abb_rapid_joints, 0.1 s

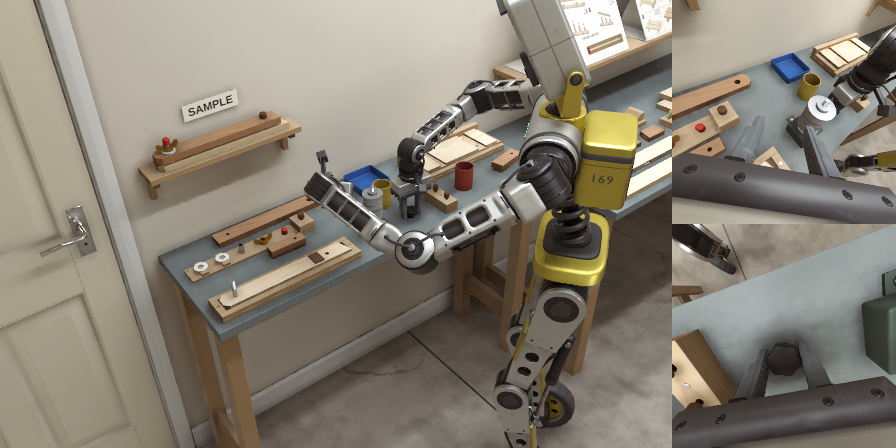R joints 66 33 -90 95 -112 79 -76, 428 -126 856, 0 0 -100, 65 76 0, 38. L joints 56 27 -42 70 -85 74 -58, 570 78 1028, 11 -79 -60, -99 -14 0, 48. Torso joints 480. Base. Camera -15 1486 2030, 32 -75 -59, -94 -35 -6
T_ROB_R: MoveAbsJ [65.7,33.4,-89.9,95.1,-112.0,78.9,-75.6], vmax, fine, tool0;
T_ROB_R: g_MoveTo 37.8;
T_ROB_L: MoveAbsJ [56.2,27.2,-42.3,69.7,-85.1,74.2,-58.1], vmax, fine, tool0;
T_ROB_L: g_MoveTo 48.3;
Set_torso [480.0];
Set_base [0.0,0.0,0.0];

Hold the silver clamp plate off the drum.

T_ROB_R: MoveAbsJ [65.7,33.4,-90.0,95.0,-112.0,78.8,-75.7], vmax, fine, tool0;
T_ROB_R: g_MoveTo 0.1;
T_ROB_L: MoveAbsJ [50.5,29.7,-43.5,84.7,-93.3,64.6,-41.7], vmax, fine, tool0;
